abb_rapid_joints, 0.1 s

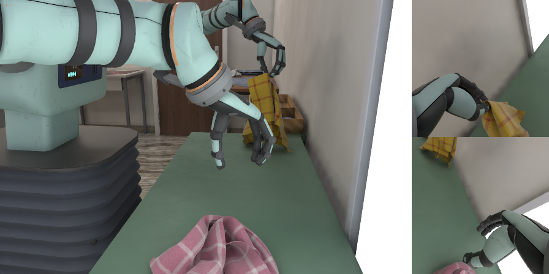R joints 60 83 -52 125 85 -62 51, 469 -225 127, 0 0 -100, 87 50 0, 46, tips 13 10 104, 18 69 105, 3 69 105. L joints 78 74 -55 114 98 -74 70, 524 172 217, -5 -20 -98, -96 27 0, 0, tips 13 -35 102, 17 -46 104, 3 -46 103. Torso joints 224. Base. Camera 489 -668 297, -15 95 -29, 99 15 -1
T_ROB_R: MoveAbsJ [59.7,82.8,-52.4,125.5,85.4,-62.4,50.9], vmax, fine, tool0;
T_ROB_R: g_MoveTo 45.9;
T_ROB_R: Set_thumb [13.0,10.4,104.2];
T_ROB_R: Set_index [17.9,68.8,105.2];
T_ROB_R: Set_middle [3.1,68.9,104.8];
T_ROB_L: MoveAbsJ [78.1,73.8,-54.7,113.7,98.4,-73.8,70.5], vmax, fine, tool0;
T_ROB_L: g_MoveTo 0.0;
T_ROB_L: Set_thumb [13.1,-34.9,102.4];
T_ROB_L: Set_index [17.5,-46.4,104.0];
T_ROB_L: Set_middle [3.3,-46.3,103.4];
Set_torso [224.4];
Set_base [0.0,0.0,0.0];

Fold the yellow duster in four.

T_ROB_R: MoveAbsJ [59.3,84.1,-52.2,125.8,84.6,-62.7,53.8], vmax, fine, tool0;
T_ROB_R: g_MoveTo 45.7;
T_ROB_R: Set_thumb [12.6,11.0,104.2];
T_ROB_R: Set_index [17.9,68.4,105.2];
T_ROB_R: Set_middle [3.1,69.0,104.8];
T_ROB_L: MoveAbsJ [78.1,70.5,-56.3,115.6,93.7,-74.0,76.0], vmax, fine, tool0;
T_ROB_L: Set_thumb [14.0,-40.4,100.4];
T_ROB_L: Set_index [17.1,-41.5,102.0];
T_ROB_L: Set_middle [3.3,-46.1,103.3];
Set_base [0.0,-0.1,0.0];
